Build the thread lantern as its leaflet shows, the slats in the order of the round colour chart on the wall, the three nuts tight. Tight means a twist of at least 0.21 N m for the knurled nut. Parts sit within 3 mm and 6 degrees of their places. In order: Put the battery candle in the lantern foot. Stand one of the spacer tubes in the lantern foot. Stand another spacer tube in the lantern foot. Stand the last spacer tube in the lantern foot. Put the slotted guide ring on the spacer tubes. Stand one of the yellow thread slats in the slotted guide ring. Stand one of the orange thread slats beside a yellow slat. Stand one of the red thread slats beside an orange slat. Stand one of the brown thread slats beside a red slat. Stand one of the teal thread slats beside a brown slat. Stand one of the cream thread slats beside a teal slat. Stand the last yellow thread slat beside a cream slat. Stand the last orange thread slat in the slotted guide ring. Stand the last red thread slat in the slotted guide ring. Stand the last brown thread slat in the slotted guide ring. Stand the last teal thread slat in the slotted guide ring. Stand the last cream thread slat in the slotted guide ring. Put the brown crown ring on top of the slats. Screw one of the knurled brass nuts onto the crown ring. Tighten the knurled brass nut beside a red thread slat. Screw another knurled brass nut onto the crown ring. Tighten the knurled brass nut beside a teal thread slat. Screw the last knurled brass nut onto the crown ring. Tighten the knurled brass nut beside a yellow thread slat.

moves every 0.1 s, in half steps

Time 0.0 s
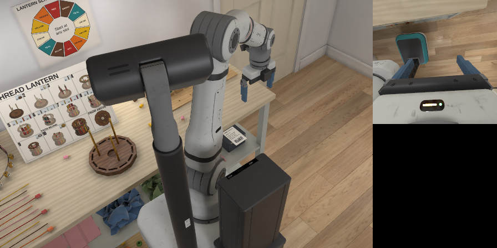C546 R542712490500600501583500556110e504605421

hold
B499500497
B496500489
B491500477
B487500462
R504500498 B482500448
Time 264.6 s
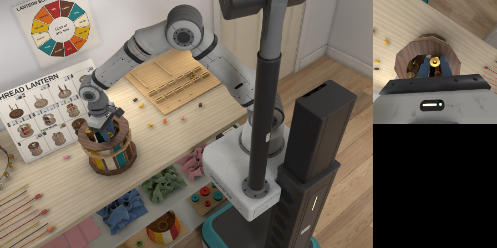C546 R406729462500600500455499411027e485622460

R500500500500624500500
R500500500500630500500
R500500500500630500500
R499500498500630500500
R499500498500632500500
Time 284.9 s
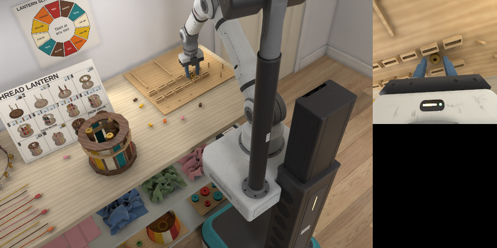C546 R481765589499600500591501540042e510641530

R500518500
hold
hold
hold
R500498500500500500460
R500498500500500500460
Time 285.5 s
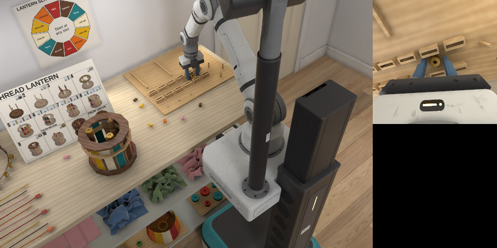C546 R481768589499600501591501540040e510643530

R500500500500500500460
hold
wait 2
R500498500
R500482500
R500460500
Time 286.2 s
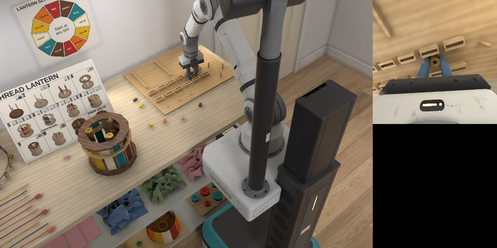C546 R480767589499600500591501540026e510642530

R500426500
R499398498
R495382494499494498500
R487382484499484498500
R473392465499466498500
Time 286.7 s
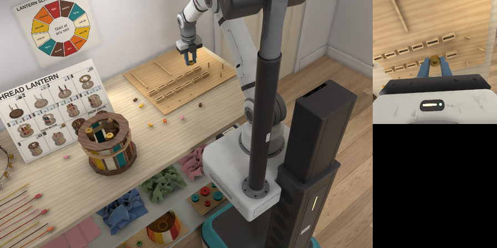C546 R479743588499600500590500545026e514630520

R459404447500446500500
R447420428500428500500
R438434419500416500500
R433450411497412499500
R430462408497412499500
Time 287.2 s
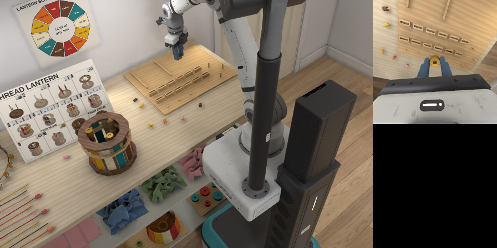C546 R466724570499600501547500588026e513619504

R429472406498416501500
R428478404500420500500
R427484403500424500500
R427490403500426500500
R427494403498426501500
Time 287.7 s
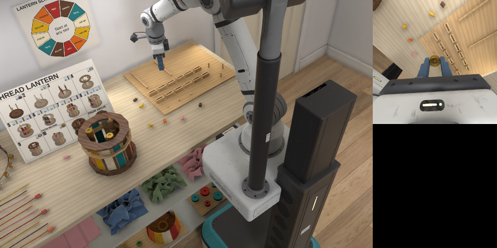C546 R448719546500600501480499598026e508615491

R427498403498428501500
R425498404498430501500
R425500404498432501500
R425498404498432501500
R426500401500432500500
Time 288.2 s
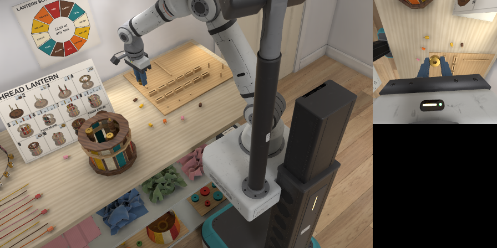C546 R430718521500600500427500569026e501615482

R426500401500432500500
R427500403498432501500
R427500403498438501500
R427504403498446501500
R429512406498460501500
